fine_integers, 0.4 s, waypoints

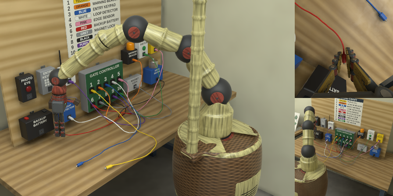R 529 509 851, 4 5 -100, -79 61 0, 12. Base. Camera -887 1087 1733, 71 -55 -43, -61 -79 0
52910,50856,85058,-13531,27643,436,1212,0,0,0

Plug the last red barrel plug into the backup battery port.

55589,53976,84851,-7308,29802,235,19,3,2,0
